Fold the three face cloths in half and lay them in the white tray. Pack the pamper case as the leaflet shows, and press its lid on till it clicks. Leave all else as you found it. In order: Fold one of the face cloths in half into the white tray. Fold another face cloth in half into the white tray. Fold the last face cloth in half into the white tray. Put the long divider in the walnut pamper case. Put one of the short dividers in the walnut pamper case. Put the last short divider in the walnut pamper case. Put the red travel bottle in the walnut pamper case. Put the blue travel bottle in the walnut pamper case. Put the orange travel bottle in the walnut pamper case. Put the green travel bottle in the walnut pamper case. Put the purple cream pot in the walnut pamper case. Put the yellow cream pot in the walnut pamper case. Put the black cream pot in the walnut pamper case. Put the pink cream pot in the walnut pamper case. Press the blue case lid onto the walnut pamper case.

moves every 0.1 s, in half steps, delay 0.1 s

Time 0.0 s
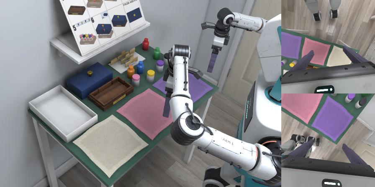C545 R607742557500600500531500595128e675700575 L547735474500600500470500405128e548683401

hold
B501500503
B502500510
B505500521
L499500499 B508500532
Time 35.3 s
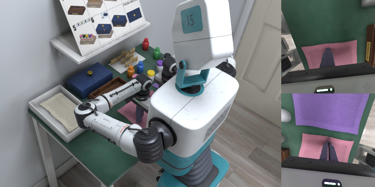C545 R551797534500600500573500431004e612701568 L518795500500600500427500569000e464728448

L499498501500500500540
L500500500500500500525
hold
hold
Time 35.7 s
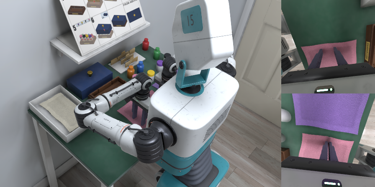C545 R551797534500600500573500431004e612701568 L518794500500600500427500569048e464728448

hold
L500506500
L500514500
L500514500
L500510500
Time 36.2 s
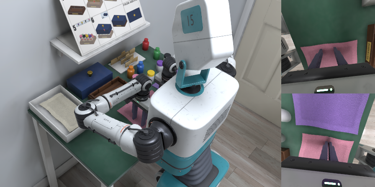C545 R551797534500600500573500431004e612701568 L518796500500600500427500569048e465729447

hold
hold
L500504500500500500490
L500504500500500500490
L500504500499500499490
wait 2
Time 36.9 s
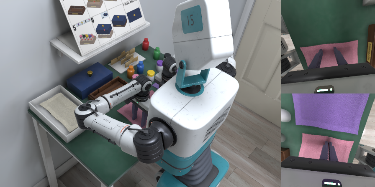C545 R551797534500600500573500431004e612701568 L518797500500600500427500569048e465729447

hold
hold
L500502500
L500502500500500500493
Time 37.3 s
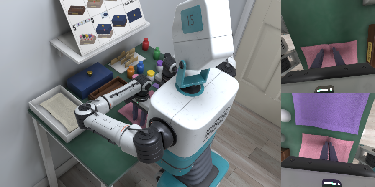C545 R551797534500600500573500431004e612701568 L518797500500600500427500569039e465729447

hold
hold
hold
hold
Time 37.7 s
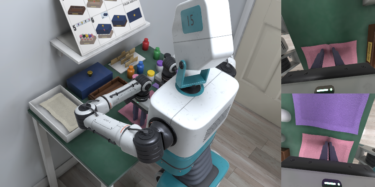C545 R551797534500600500573500431004e612701568 L518797500500600500427500569032e465729447

hold
L500504500499500501492
hold
hold
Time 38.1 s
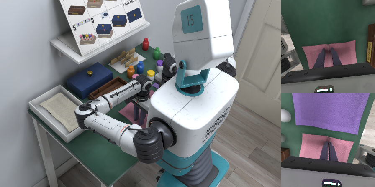C545 R551797534500600500573500431004e612701568 L518797500500600500427500569025e465729448

L500502500500500500493
hold
hold
L499504499499500499491
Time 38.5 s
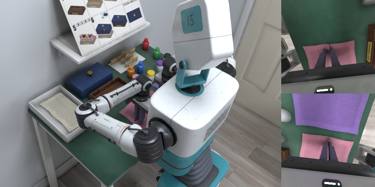C545 R551797534500600500573500431004e612701568 L518797500500600500427500569019e465729448

L499504499499500499491
L500504497500500500500
L500504497500500500495
L500504497500500500495
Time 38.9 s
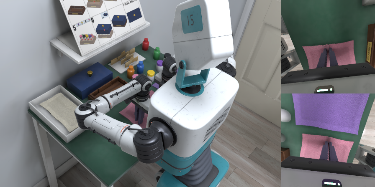C545 R551797534500600500573500431004e612701568 L518797500500600501428500569011e465729447

L500504497499500499495
hold
hold
L501504499499500501500
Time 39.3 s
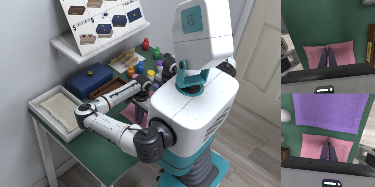C545 R551797534500600500573500431004e612701568 L518797500501600500428500569007e464729447

hold
hold
hold
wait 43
R501490501 L500492497
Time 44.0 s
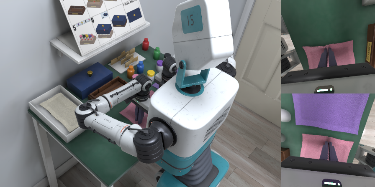C545 R551797534500600500573500431004e612701568 L518797500500600500428500569007e465729448

R501476501 L501478499
R500462500500500500490 L501464499500500500490
R500452500 L500452500
R500446500 L499446499e493464507
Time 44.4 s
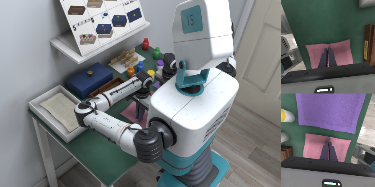C545 R551789534500600500573500431003e615699567 L519789500500600500428500569005e464726448

R500446500499502499500e507476496 L500444500e494464508
R499444499 L499442499500502500500
R497442497501502499500 L496440498500504500500
R495436494501504499500 L493436496
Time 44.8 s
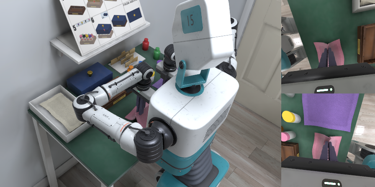C545 R551778534500600500572500431003e617695566 L519778500500600501428500570005e463720449

R490430490 L488432493497504500500e492452500
R485432484500504500500 L479432487e481432488
R479438481500506500500e473464498 L472438485500504500500e478430479
R475452477500508500500e466460499 L469452482500508500500e478444474
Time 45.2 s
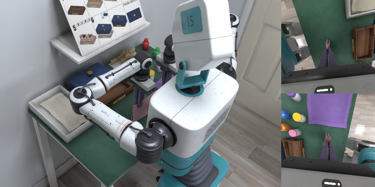C545 R547761530500600500569500428003e614688566 L514761498500600500430500572005e459705447

R471468472499510501500 L465466480499512501500e477462467
R462480462498516504500e449472498 L450478476500516503500
R451480453498520504500e434462496 L434480471501520501500
R440484441500522506500e418460492 L421486465501522501500
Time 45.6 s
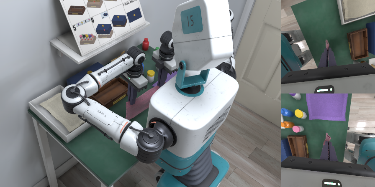C545 R539755522498600500561501421003e602680565 L503755492500600501439499579005e453699437

R431488435498522507500e407466483 L411490460500522503500
R427490434498522507500e403464476 L404488461500524503500
R426492430498522507500e402466466 L401490464500524503500e473488418
R424494431498524507500e405472460 L403492470500522503500e481484427
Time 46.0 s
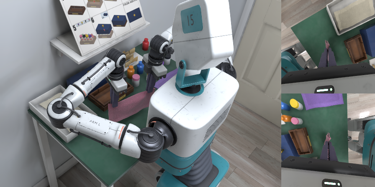C545 R523752507493600500547504412003e580672559 L483753484499600502454498589005e446699419

R429494435498524507500e415476456 L410494477500522503500e488494440
R434496444497524508500e431482458 L418496486501524504500
R438498451495524510500 L427496495501526507500
R438498457495524510500 L431496502503526509500
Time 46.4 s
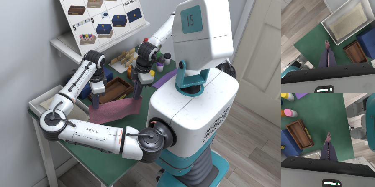C545 R509751494488599500530504405003e564667550 L464751480497600503470496595004e444699409

R438500463494526511500 L432498506503526509500
R436500464495526513500 L432498509503528509500
R436500470495526513500 L433498511503528509500
R436498472493526512500 L433498513504528510500
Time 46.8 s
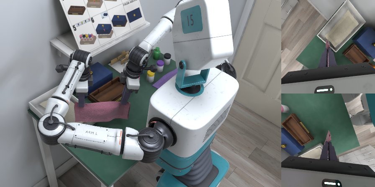C545 R495751486480598500510502401003e554666543 L449751482492600505490494599004e443699406

R436498475493526512500 L433498516504528510500
R436500478495526513500 L436498519503526509500
R436500481495526513500 L437498521503526509500
R435500484494526511500e471496464 L438498525504528510500e501494507
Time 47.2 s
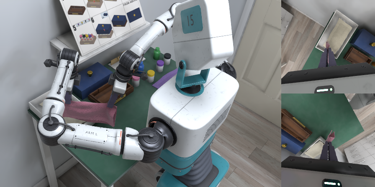C545 R480750481472596500490498401003e547666536 L434750486488599509511492599004e444700406

R435498487494526511500 L442498529504528510500
R435498487494526511500 L444498531504528510500
R437500488494526511500 L447500531503526509500
R437500491493526512500 L449500534502526511500
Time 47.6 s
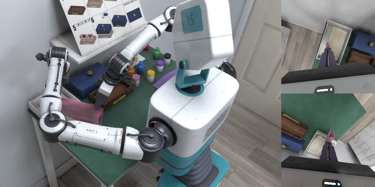C545 R466750478465594502471491405003e541667528 L422750493484598514531491595004e444699410

R435500495493524512500 L451500535502526511500
R434500496491522511500 L451500535501524513500
R431500499491522511500 L451500535501524513500
R431500502491524511500 L452500537501526513500
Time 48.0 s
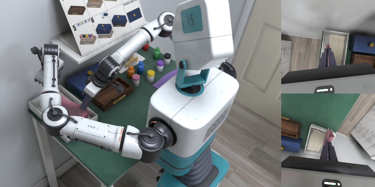C545 R452750477458591503455483412003e535671522 L411750500479596518549494587004e445699417

R432500506491522514500 L452500537502526514500
R436500508493520512500 L456500535501522513500
R443500509493518510500 L462498533501520510500
R454500507494514508500 L472498526501516510500
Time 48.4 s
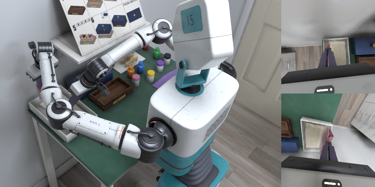C545 R439750478452588505445474421003e532674518 L403750507475594522562498578004e447700423

R467502506496510507500 L481500518501510507500
R484500504497506503500e493514498 L490500510501506504500
hold
hold
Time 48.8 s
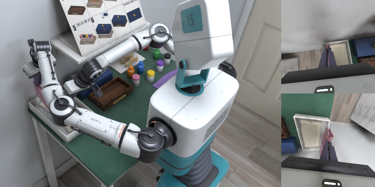C545 R433750479449586506441470425003e529678515 L399750510473593525568500574004e448700426

hold
hold
hold
R500500500
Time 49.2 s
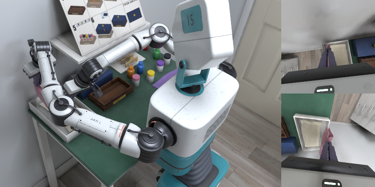C545 R433750479449586506441470425003e529678515 L399750510473593525567500574004e448700426

hold
hold
hold
hold
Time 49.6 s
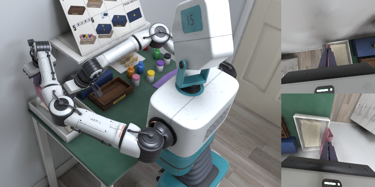C545 R433750479449586506441470425003e529678515 L399750510473593525567500574004e448700426

hold
hold
hold
Re498514507
Re494534517
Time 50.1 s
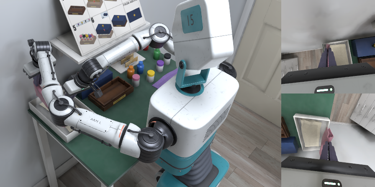C545 R433750479449586506441470425003e529679516 L399750510473593525567500574004e448700426

Re492546521
Re492548518
R500502500e492552515
R500506500e493546510 L499504499
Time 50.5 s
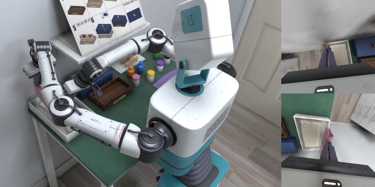C545 R433750479449586506441470425003e527690520 L399750510473593525567500574004e448700426

R499514499 L497514497
R499522496 L497524497
R497530494 L497530497
R497536494 L494536497
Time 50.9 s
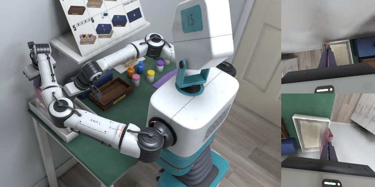C545 R433755478449586506441470425003e527695520 L398755510473593525567500574004e448702425

R497538497 L496538498
R497538497501500499500 L499538499
R500540497503502497500 L499540499
R503538500503502497500 L500538500499502499500
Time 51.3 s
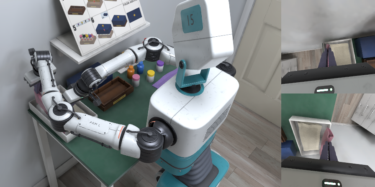C545 R432764478450586507440472425003e525699518 L398764509473593524567500574004e447706425

R504528504503500497500 L504530504500502497500
R511520512504500496500 L509518513
R522514521504502496500 L521512522504500499500
R527510529502502496500 L527510529
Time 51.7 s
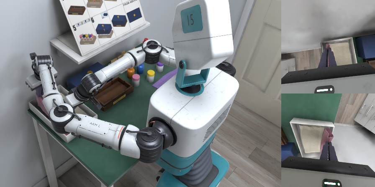C545 R435769480452587510439475425003e526701519 L400769512475593525568498574004e448709426

R529510533502502496500 L529510533503502497500
R527514529502502496500 L526514531503502497500
R526518525502500496500 L525518526504502496500
R523520525503500497500e512512524 L522520523504502496500
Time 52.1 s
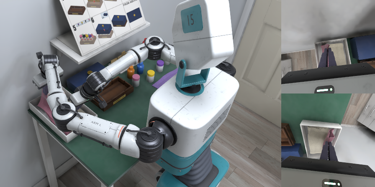C545 R440772487454588511438478425003e529701526 L406772518477593528568495573004e450711430

R522522523503502497500e511516520 L519522523504502496500e505506511
R519524520502502496500 L519524523
R519524520 L519524520503502500500
R519530518503500497500 L518530519
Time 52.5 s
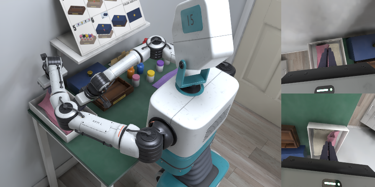C545 R444776491456589513437480425003e530703530 L410776523479593530569492572004e451712432

R518530519 L516530518501500499500
R515530516 L515530516
R514532515500502497500 L514530517
R512532513 L511532515500500503500
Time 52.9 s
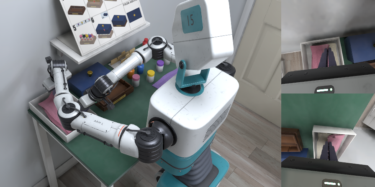C545 R448784495457589514437481425003e533707534 L414784527480593530568491572004e453716436

R508530509503500497500 L508530509498500504500
R507526504 L505524506497500503500
R506520503 L503520503
R503512503 L503514503499500501500
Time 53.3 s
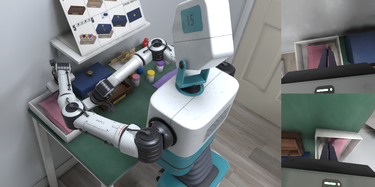C545 R450789497458589515437483425003e533710534 L415789528478593528568494573004e455719439

R501506501 L501506501
R500502500501502499500
R500502500
hold
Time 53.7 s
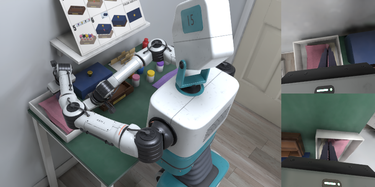C545 R450790497458589516436484425003e533710534 L416790529477593528568495573004e456719439

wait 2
R500500500500498500531 L499502501500500500530
hold
R500500500500500500500 L500500500
hold
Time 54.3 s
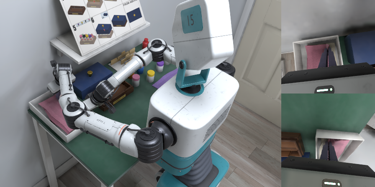C545 R450790497458589516437483424006e533710534 L416790529477593528568495573004e456719439

hold
R500500500
hold
hold
R500494500 L500494500
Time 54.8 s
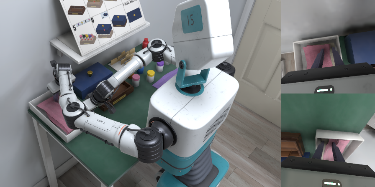C545 R450790497458589516436483425034e533710534 L416790529477593528568495573034e456719439

R500482500 L499482499503500497500
R501468499501502499500 L499468496504502496500
R506456495503502497500 L502456490506502495500
R512450492504498496500 L506450486507500493500
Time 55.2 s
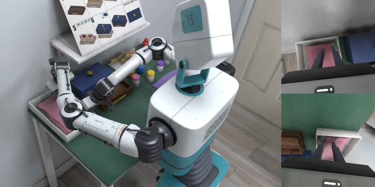C545 R451784497459590517436485425034e533706534 L416784528480593531569491572034e453717435

R519450488503494494500 L509450480506496492500
R536452483500490492500 L520450465503492492500e476478457
R562450478498486489500 L537452446497486491500e474470443
R580456477499484487503e526462531 L550458434496482493500e475476436
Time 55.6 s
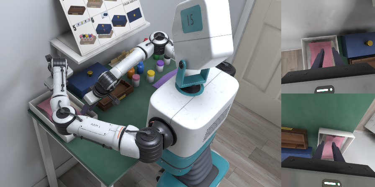C545 R459772493463592515441489420034e535699537 L420772520483593532563485576034e448712425

R583468483499482487500e527464529 L553468434495482491500
R574480491499480487500e527478529 L550482442495480491503
R564494501499476487500 L547496456495478491500
R558502509500474489500 L545502466493474490505
